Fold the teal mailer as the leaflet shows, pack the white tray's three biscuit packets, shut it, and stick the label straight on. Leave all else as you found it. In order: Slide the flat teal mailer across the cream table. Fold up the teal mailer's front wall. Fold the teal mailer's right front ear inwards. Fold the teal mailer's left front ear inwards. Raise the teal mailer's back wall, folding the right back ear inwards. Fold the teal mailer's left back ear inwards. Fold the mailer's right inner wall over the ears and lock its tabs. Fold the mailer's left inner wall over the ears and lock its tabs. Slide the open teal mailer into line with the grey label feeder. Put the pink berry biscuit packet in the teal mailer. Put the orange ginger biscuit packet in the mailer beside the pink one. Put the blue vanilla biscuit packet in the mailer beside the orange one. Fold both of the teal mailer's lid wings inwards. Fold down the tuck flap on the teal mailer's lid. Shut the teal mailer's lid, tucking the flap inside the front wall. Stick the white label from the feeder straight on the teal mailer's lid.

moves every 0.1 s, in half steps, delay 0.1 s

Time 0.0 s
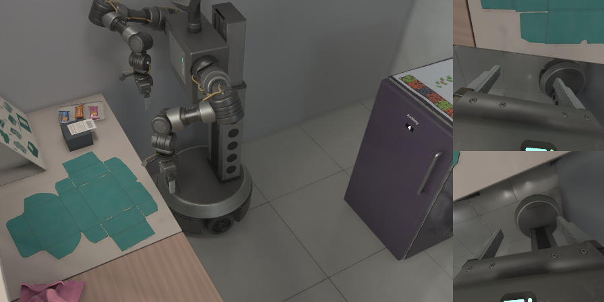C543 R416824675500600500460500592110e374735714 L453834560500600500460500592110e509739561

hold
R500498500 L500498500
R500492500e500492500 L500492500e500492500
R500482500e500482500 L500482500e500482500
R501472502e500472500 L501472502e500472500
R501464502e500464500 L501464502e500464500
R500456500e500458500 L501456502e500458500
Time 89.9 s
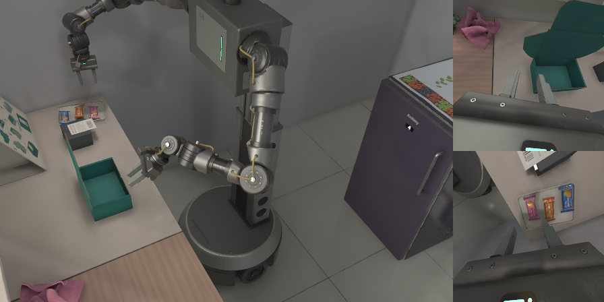C543 R350815694505600496404503473052e392719727 L423803532425564482477500597036e534770508

L503498499
hold
hold
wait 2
R500504500 L500504500
R500514500e498512499 L500514500e498514499
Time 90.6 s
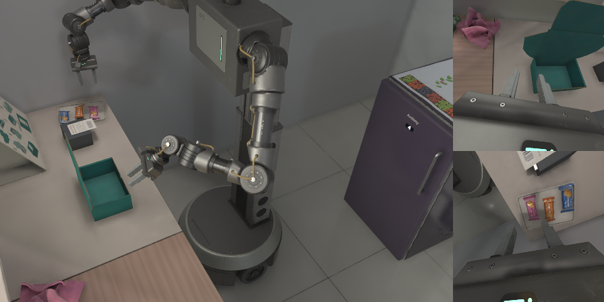C543 R350815694505600496404503473052e392719727 L423803532425564482477500597036e534770507

R500528500e498528499 L502528501e497530498
R500542500e498544499 L500544500e498544499
R498554499e499550497 L500554500e501548503
R500558500e499552495 L500558500e501550505
R500552500e499550497 L500552500e501548503
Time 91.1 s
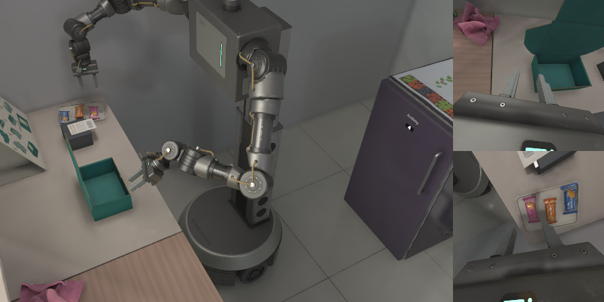C543 R350825694505600496404503473052e392729726 L423812532425564482477500597036e534779508

R500544500e500546500 L500546500e497546501
R500544500e500546500 L502544501e498546499
R500546500e500546500 L502546501e500546500
R500546500e500546500 L500546500e500546500
R500546500e500546500 L500546500e499546502
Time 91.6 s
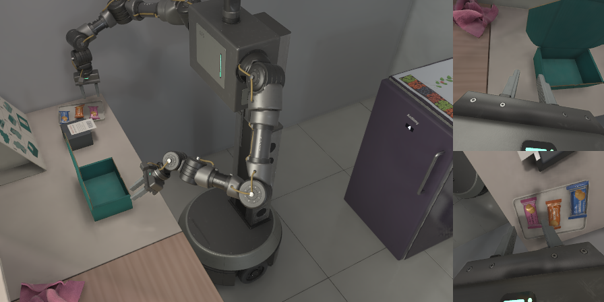C543 R350837694505600496404503473052e392741726 L423824532425564482477500597036e534791508

R500544500e500544500 L500544500e497546501
R500542500e500544500 L500542500e498546499
R500540500e501544503 L500540500e498546499
R502532501e500540504 L500532500e498542496
R500518500e501526503 L500520500e498526496
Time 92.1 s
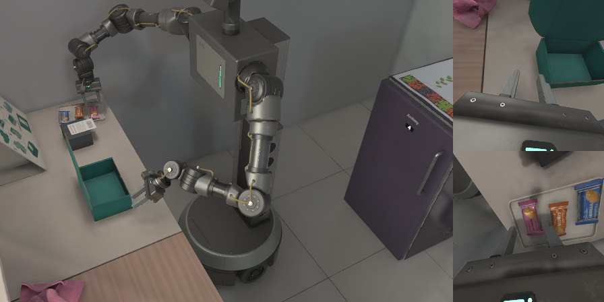C543 R350847694505600496404503473052e392752727 L423835532425564483477500597036e534802507

R500506500
hold
hold
hold
R492520505500496493500
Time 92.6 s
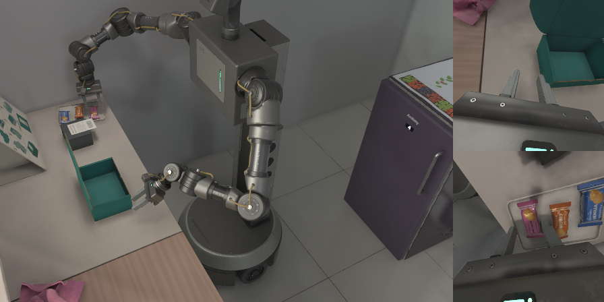C543 R350849694504600496404503473052e392753727 L423836532425564482477500597036e534803507

R486540508500492488500
R489550507499494490500
R495546501
R502528501
R500510500
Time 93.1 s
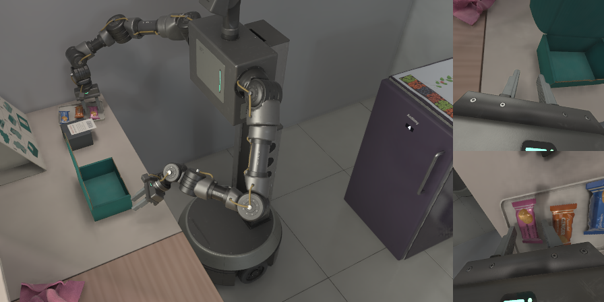C543 R348857695511599495405509470052e390758719 L423837532425564483477500597036e534803507

hold
R500500500500500500497
R500500500500500500496
hold
R500500500500500500497
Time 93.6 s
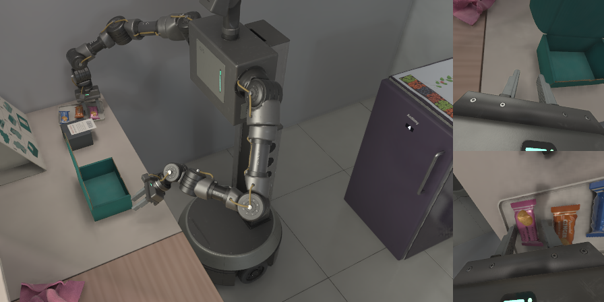C543 R348858695510599495405509470048e390759718 L423837532425564483477500597036e534803507

hold
R500500500500500500497
hold
R500500500500500500497
hold
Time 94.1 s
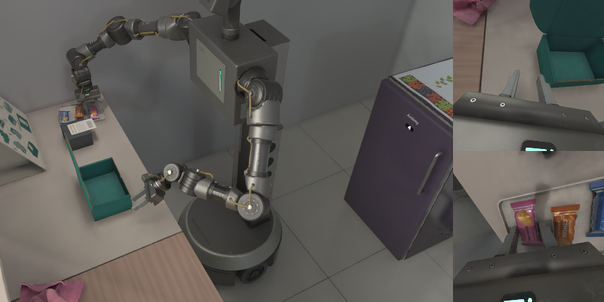C543 R348858695510599495405509470039e389759718 L423837532425564482477500597036e534803507

R501500498500500500497
hold
R500500500500500500497
hold
hold
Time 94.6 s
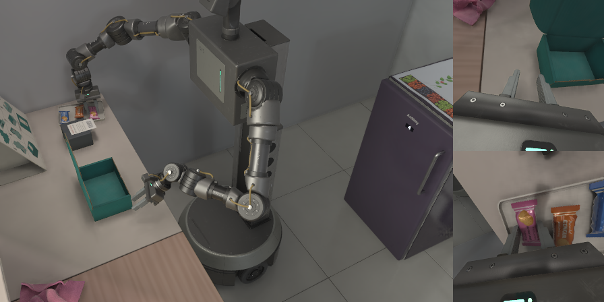C543 R348858695510599495405509470035e389759718 L423837532425564482477500597036e534803507

hold
hold
hold
hold
R500456500501500510500
R501412498504500521500
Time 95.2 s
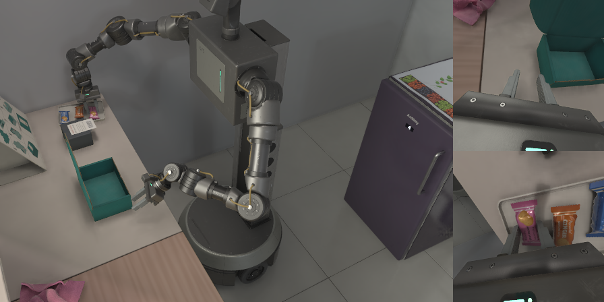C543 R348858695510599495405509470035e389759718 L423837532425564482477500597036e534803507

R502384497504500528500
R507392488503502527500
R512418463498510522500
R517446436492520518500
R525472410486526515500e498494499
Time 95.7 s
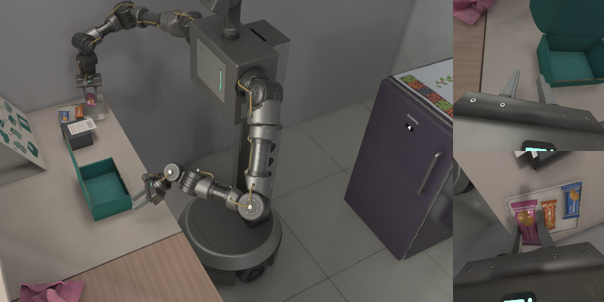C543 R349836692490600498404490472035e395747734 L423836532425564482477500597036e534803507

R530488395485530514500
R534496388485532514500
R535498386483534513500
R534496388483532513500
R534496388483532513500
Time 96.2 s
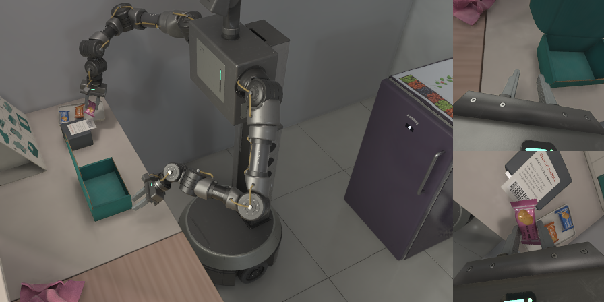C543 R356832667476597490403476499035e393749729 L423837532425564482477500597036e534803507

R534496388483532513500
R534496388483532513500e466516405
R533496385483534513500e459494385
R534496388484534511500e457474368
R537496387485532502500e464464360
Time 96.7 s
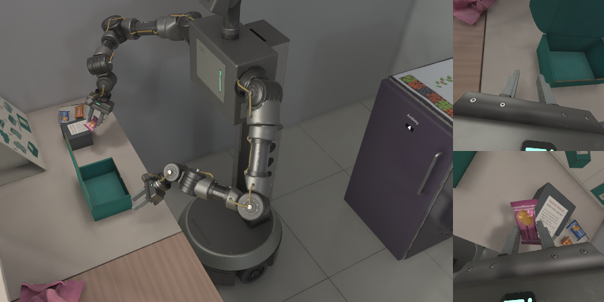C543 R365831640462591485410467529035e385754709 L423837532425564482477500597036e534803507

R537498390484530495500e475458362
R539500391484528488500e487466374
R542502390481528484500e499486388
R543502388481528482500
R543502388481526482500 L500498500
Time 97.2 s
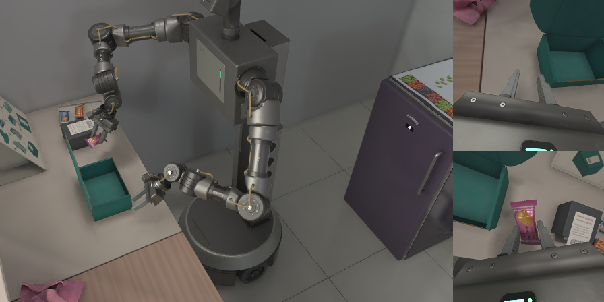C543 R375831609462591483421478557035e380747672 L423837532425564482477500597036e534803507

R543504388482526483500
R541502387482526483500
R541502387482526483500e525514415
R541500387482526483500e527512419
R541500387482526483500
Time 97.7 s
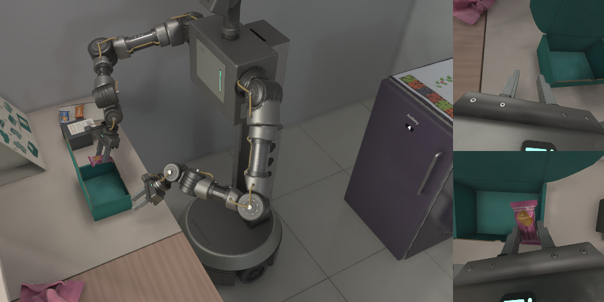C543 R384832584471593477433497574035e384751655 L423837532425564482477500597036e534803507

R542502390482526483500
R538512397482526483500
R529526412489522484500
R512552440504512481500
R502578466521502480500
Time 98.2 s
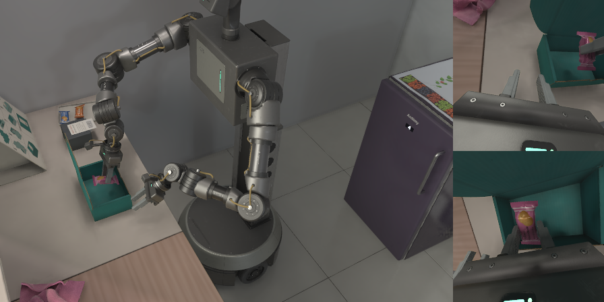C543 R393834558479593471452516586035e393757637 L423836532425564482477500597036e534803507

R493586484525498482500
R495582492520496486500
R494568499511498490500
R498556503506498494500
R496532502
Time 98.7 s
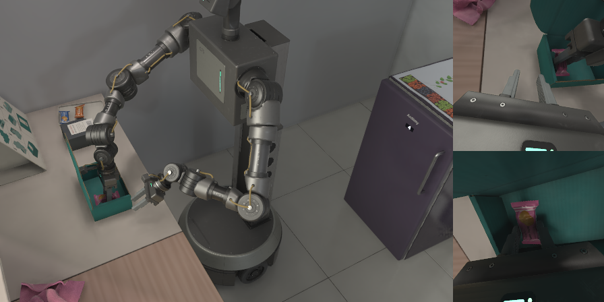C543 R393855553493599486454510588035e410764618 L423837532425564482477500597036e534803507

R499514502
hold
hold
R500498500500502500513
hold
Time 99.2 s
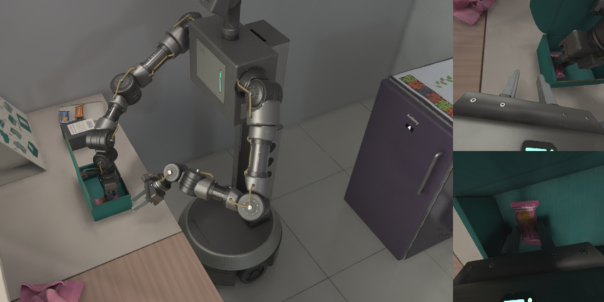C543 R393857553493599486453509588035e411765617 L423836532425564483477500597036e534803507

hold
hold
R502488504499500506500
R508464507496500519500
R510440511492502530505e450496554
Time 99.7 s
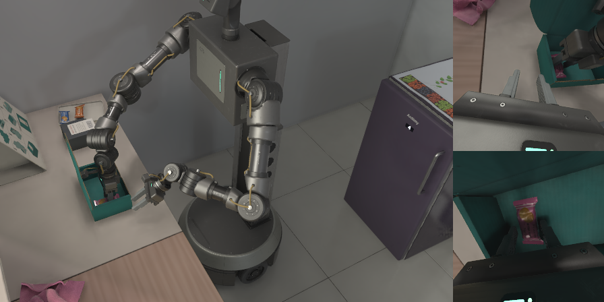C543 R393856554491599486454508588048e411765618 L423837532425564483477500597036e534803507

R512428512489502538500e458494547
R513424513488502540500e472486528
R514424511489502538500e483478509
R506434525494498534500e483476509
R486458559503486523500e468480534
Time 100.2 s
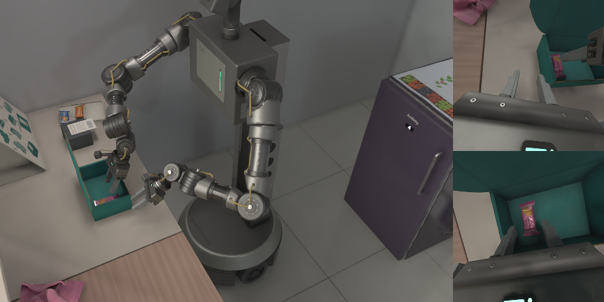C543 R396837557459588477453501588053e401761627 L423837532425564483477500597036e534803507

R464480595513478513500e447468562
R453492614519474507500e438446573
R451496618520474505500e441444579
R455496615520474505500e446462591
R455494615519474504500e455482603
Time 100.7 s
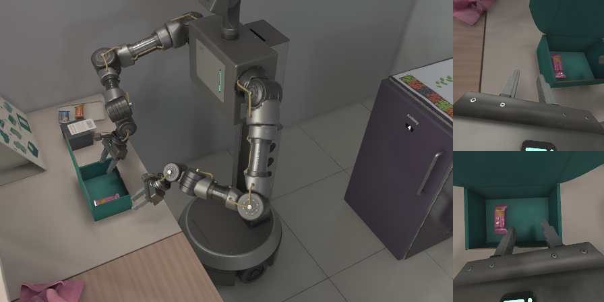C543 R387834580456587479438487578053e390752641 L423836532425564483477500597036e534803507

R455494615519474504500
R453494614519474504500
R454494612519474507500
R454492612519474507500
R454492612519474507500e486476615
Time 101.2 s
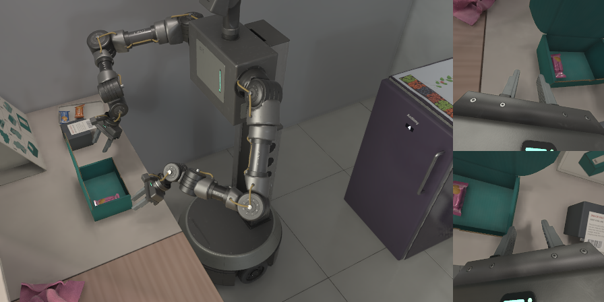C543 R375832611456588483422472557053e380748672 L423836532425564483477500597036e534803507

R452494613519474504500
R451496610517474503500
R447500608516474500500
R444502606514476499500
R441504607514476499500e525482615
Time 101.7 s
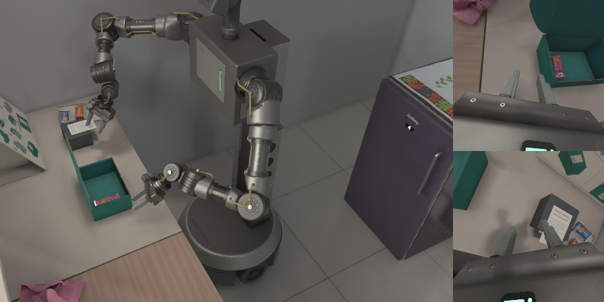C543 R364831635457589486414465536053e380744697 L423836532425564483477500597036e534803507

R440504606513476498500
R441506604514476496500
R442506605514476496500
R442506605514474496500
R441506604514474496500
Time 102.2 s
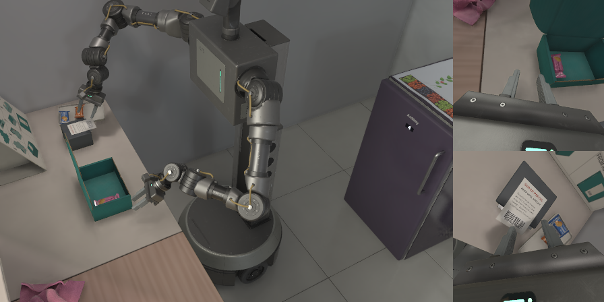C543 R348833664463592489407464511053e389740725 L423836532425564483477500597036e534803507

R441506604514476496500e525490545
R441504604514476499500e518488532
R443508601513476498500
R448520592512478495500
R458540575510482487500
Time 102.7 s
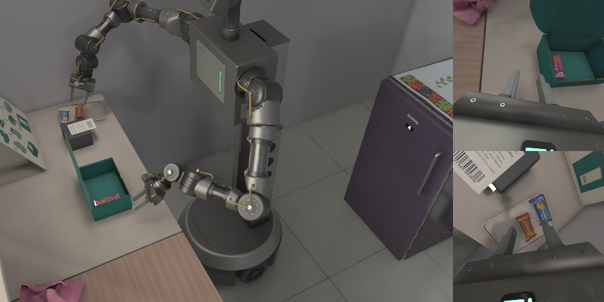C543 R334835689468594492406467488053e393739733 L423836532425564483477500597036e534803507

R476574544504490477500
R490584517499496474500
R499558502499500483500
hold
hold
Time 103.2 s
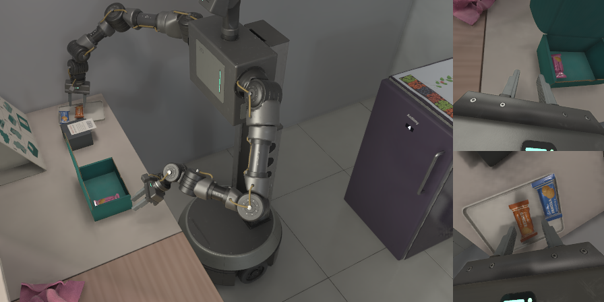C543 R330849694483598491403481483053e389746724 L423837532425564483477500597036e534803507

R502496501500500500500
hold
hold
hold
hold
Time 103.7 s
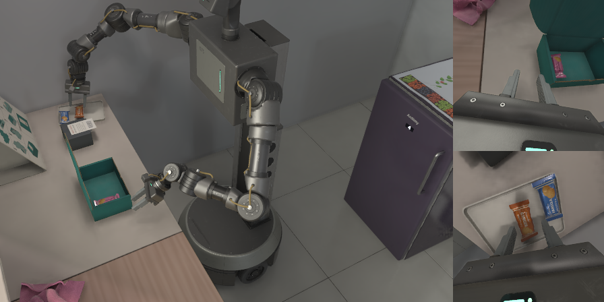C543 R330849694483598491403482483053e389746723 L423837532425564483477500597036e534803507

R502520501499500495500
R501542503499500490500
R501554503499500490500
R500546500
R502528501
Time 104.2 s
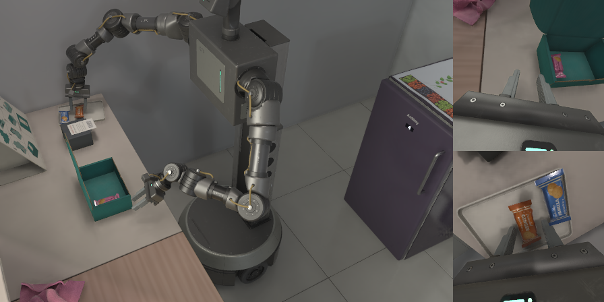C543 R330857695488599491402487484053e387752717 L423837532425564483477500597036e534803507

hold
hold
R501498498500500500497
R500500500500500500496
R500500500
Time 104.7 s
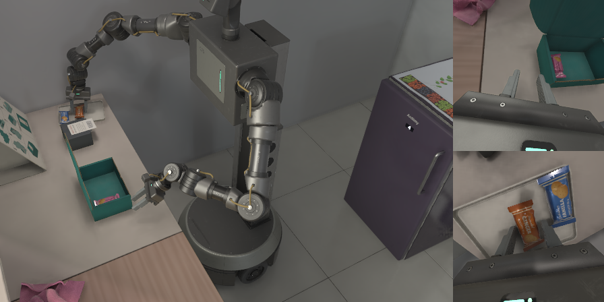C543 R331859695488599490402487484049e387753717 L423837532425564482477500597036e534803507

R500500500500500500497
hold
R500498500500500500497
hold
R500500500500500500497
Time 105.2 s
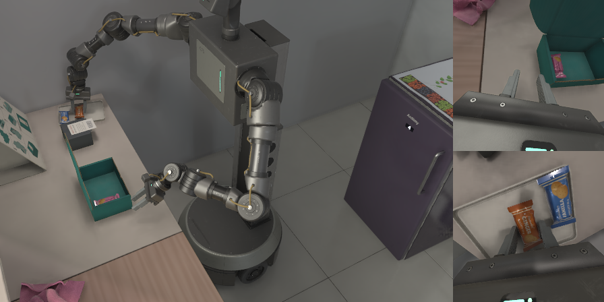C543 R331858695488599490402487484043e387753717 L423836532425564482477500597036e534803507

hold
R500500500500500500497
hold
R500500500500500500497
hold
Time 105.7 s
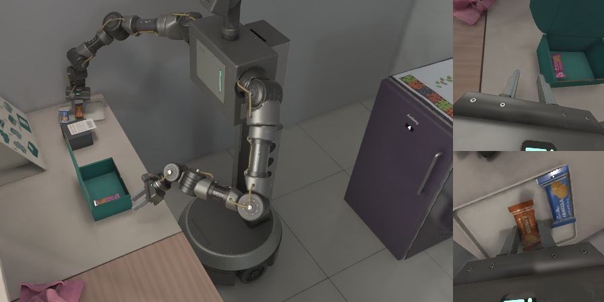C543 R331859695488599490402487484035e387753717 L423836532425564482477500597036e534803507

hold
hold
hold
R500452500503500511500e510458538
R501406498503500523500
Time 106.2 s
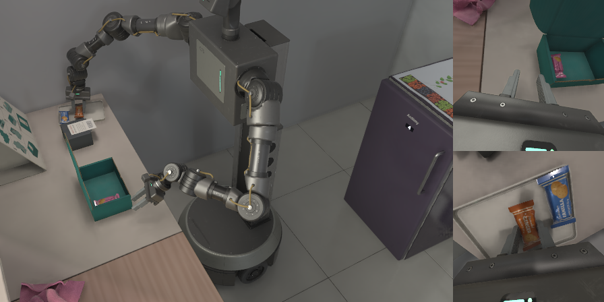C543 R331858695488599491402486483035e387753717 L423836532425564482477500597036e534803507

R503382495503500527500
R510394487503502527500
R520418463498508520500
R535448437493516512500
R547474414490520506500
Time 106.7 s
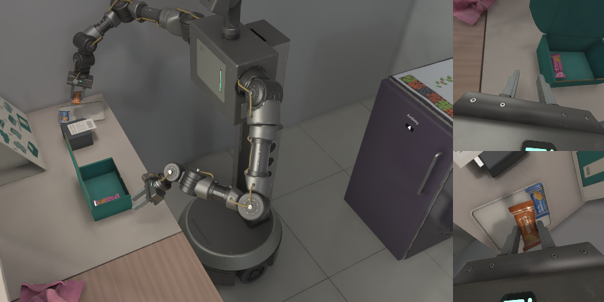C543 R334833688467594492406466489035e394739734 L423836532425564482477500597036e534803507

R555488400486522504500e485500475
R561496394486524504500e478504463
R561496394486524504500e474506454
R561498394486524501500e471510443
R558496395486524501500e468510437
